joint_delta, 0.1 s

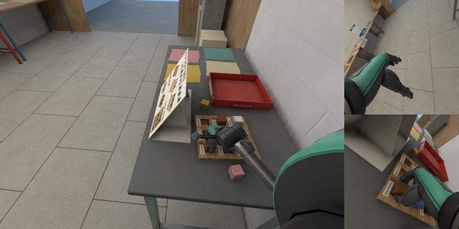R joints -19 24 7 122 4 -69 35, 379 -355 36, 0 -2 -100, 90 -44 1, 34, tips 15 19 124, 24 68 126, 6 69 125, -10 43 56, -22 42 51. L joints 17 58 22 112 62 -98 7, 431 444 352, 0 0 -100, -100 0 0, 96, tips 15 12 123, 21 -106 124, 4 -106 125, -13 -107 122, -28 -104 102. Torso joints 351. Base. Head -25 42. Camera 90 -35 593, 65 -31 -69, -42 -91 1

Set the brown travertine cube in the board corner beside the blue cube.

R500500500499500501500486t501509499i499496499m500496499r500500500l501500500 L500500501500500500500500 B500500500
